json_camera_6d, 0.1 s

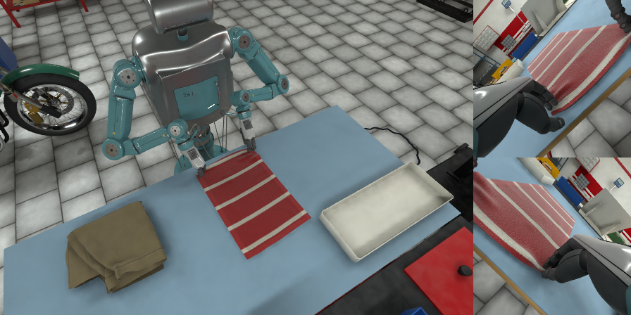R -157 63 1124, 3 60 80, 55 66 -52, 0, tips 15 37 126, 22 51 126, 5 51 125. L 50 -57 1198, 3 61 79, -41 -72 57, 29, tips 15 -26 124, 22 -70 125, 4 -69 126. Base. Camera 956, -2 -59 -81
{"right": {"position": [-0.157, 0.063, 1.124], "rotation": [0.834, -0.456, 0.310, 0.551, 0.657, -0.515], "gripper": 0.000, "thumb": [0.015, 0.037, 0.126], "index": [0.022, 0.051, 0.126], "middle": [0.005, 0.051, 0.125]}, "left": {"position": [0.050, -0.057, 1.198], "rotation": [-0.914, 0.341, -0.221, -0.405, -0.718, 0.566], "gripper": 0.029, "thumb": [0.015, -0.026, 0.124], "index": [0.022, -0.070, 0.125], "middle": [0.004, -0.069, 0.126]}, "base": [0.000, 0.000, 0.000]}

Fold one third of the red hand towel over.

{"right": {"position": [-0.157, 0.066, 1.128], "rotation": [0.834, -0.455, 0.312, 0.551, 0.659, -0.512], "gripper": 0.000, "thumb": [0.019, 0.072, 0.110], "index": [0.018, 0.030, 0.116], "middle": [0.005, 0.042, 0.120]}, "left": {"position": [0.051, -0.059, 1.193], "rotation": [-0.915, 0.340, -0.216, -0.401, -0.725, 0.559], "gripper": 0.028, "thumb": [0.015, -0.025, 0.124], "index": [0.021, -0.069, 0.125], "middle": [0.004, -0.068, 0.126]}, "base": [0.000, 0.000, 0.000]}
